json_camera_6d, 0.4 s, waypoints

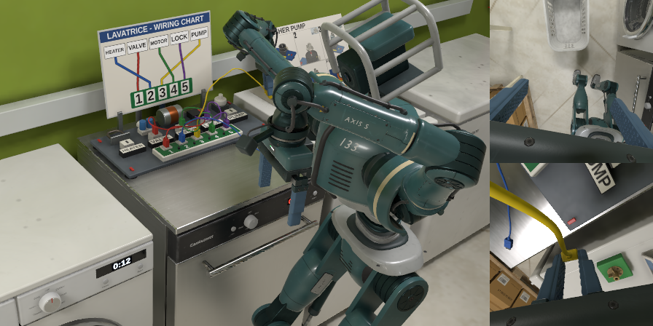R 83 -247 2176, 10 91 39, -30 -35 89, 19. L 59 62 1113, -8 85 53, -39 -51 77, 110. Base. Camera 1081, 8 -85 -53
{"right": {"position": [0.083, -0.247, 2.176], "rotation": [-0.950, 0.207, -0.235, -0.297, -0.350, 0.889], "gripper": 0.019}, "left": {"position": [0.059, 0.062, 1.113], "rotation": [-0.918, 0.146, -0.368, -0.388, -0.512, 0.766], "gripper": 0.110}, "base": [0.000, 0.000, 0.000]}

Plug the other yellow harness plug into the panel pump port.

{"right": {"position": [0.019, -0.277, 2.228], "rotation": [-0.882, 0.050, -0.468, -0.451, -0.373, 0.811], "gripper": 0.000}, "left": {"position": [0.059, 0.062, 1.113], "rotation": [-0.918, 0.145, -0.368, -0.388, -0.512, 0.766], "gripper": 0.110}, "base": [0.000, 0.000, 0.000]}
